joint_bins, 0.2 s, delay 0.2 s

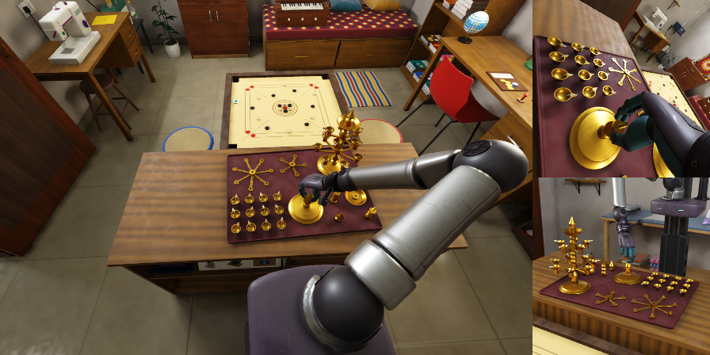R joints 58 69 40 107 -4 6 -82, 486 -74 895, 0 -1 -100, 72 69 -1, 24, tips 16 26 125, 24 63 126, 7 66 126, -10 40 66, -22 39 59. Torso joints 840. Base. Head -6 54. Camera 14 145 1716, 58 -6 -81, -10 -100 0

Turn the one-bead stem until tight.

128 128 128 129 128 126 129 15 128 131 127 128 125 127 128 127 128 128 128 126 128 128 128 128 128 128 128 128 128
